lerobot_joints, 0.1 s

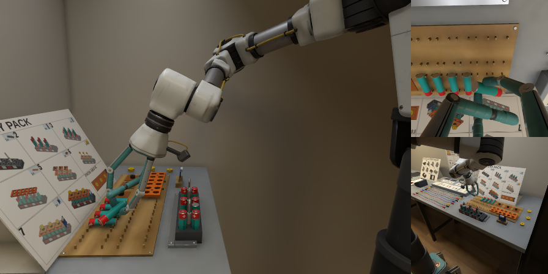R joints 72 52 -109 120 37 -64 27, 555 -186 78, 40 1 -92, 47 86 21, 41, tips 0 53 154, 13 5 202, -13 5 201. Torso joints 518. Base. Camera 405 304 351, -8 -98 -21, -100 7 5
{"j1.pos": 72.3, "j2.pos": 51.6, "j3.pos": -109.3, "j4.pos": 119.6, "j5.pos": 36.7, "j6.pos": -63.9, "j7.pos": 26.8, "grip.pos": 24, "thumb_x.pos": 0.0, "thumb_y.pos": 53.2, "thumb_z.pos": 154.1, "index_x.pos": 13.1, "index_y.pos": 4.7, "index_z.pos": 201.9, "middle_x.pos": -13.5, "middle_y.pos": 4.7, "middle_z.pos": 201.5, "t1.pos": 518.3, "forward.pos": 0.0, "left.pos": 0.0, "turn_left.pos": 0.0}

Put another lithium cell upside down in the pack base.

{"j1.pos": 80.8, "j2.pos": 52.2, "j3.pos": -117.8, "j4.pos": 122.9, "j5.pos": 40.7, "j6.pos": -62.2, "j7.pos": -7.4, "grip.pos": 15, "thumb_x.pos": 0.0, "thumb_y.pos": 53.2, "thumb_z.pos": 153.9, "index_x.pos": 2.4, "index_y.pos": 2.7, "index_z.pos": 199.0, "middle_x.pos": -2.7, "middle_y.pos": 2.6, "middle_z.pos": 198.6, "t1.pos": 518.9, "forward.pos": -0.1, "left.pos": 0.0, "turn_left.pos": 0.0}
